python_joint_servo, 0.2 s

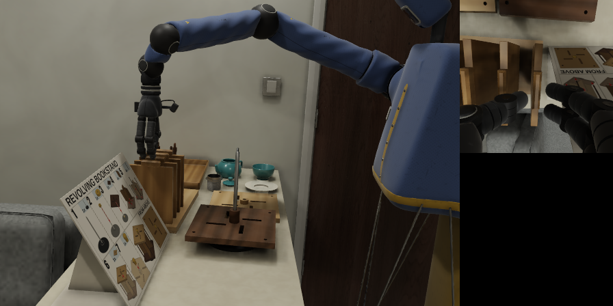R joints 113 -3 -118 64 -71 35 66, 899 159 258, 0 5 -100, -4 100 5, 21, tips 0 -22 176, 15 21 178, -15 21 178. Torso joints 653. Base. Camera 460 1403 581, 14 -96 -24, -99 -16 4
arm.servo_j([1.977, -0.052, -2.060, 1.119, -1.233, 0.603, 1.146])
arm.gripper.move(0.021)
arm.move_thumb(0.000, -0.022, 0.176)
arm.move_index(0.015, 0.021, 0.178)
arm.move_middle(-0.015, 0.021, 0.178)
torso.move(0.653)
base.move(0.000, 0.000, 0.000)

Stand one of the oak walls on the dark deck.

arm.servo_j([1.977, -0.051, -2.058, 1.122, -1.233, 0.601, 1.148])
arm.gripper.move(0.022)
arm.move_thumb(0.000, -0.023, 0.176)
